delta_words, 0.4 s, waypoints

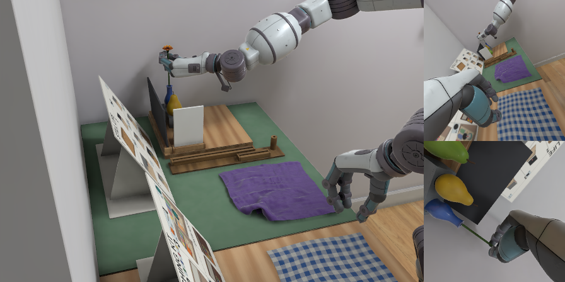R -148 559 1501, -59 -5 81, -81 4 -58, 0, tips 21 47 154, 30 66 155, 6 66 155. L 288 572 702, 0 100 0, 56 0 -83, 23, tips 22 -36 154, 30 -80 155, 6 -80 154. Base. Camera 807, 0 51 86, 100 -1 0

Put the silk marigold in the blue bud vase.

R down 10 tipaway 0t500506498i500497499m500498499 L right 0 open 1t500500500 B500500500
